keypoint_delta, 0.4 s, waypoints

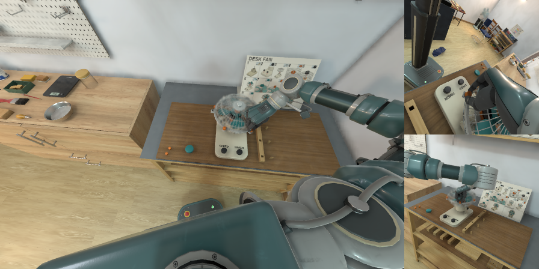R 225 524 326, -5 100 -2, -92 -5 -39, 2, tips 15 34 124, 16 58 126, 7 45 63, -10 42 56, -22 42 51. Base. Head -14 60. Camera 724, 0 87 49, 100 0 0

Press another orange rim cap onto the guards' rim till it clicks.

R500502500504500502496499499t500499500i500501500m500500500r500499500l500500500
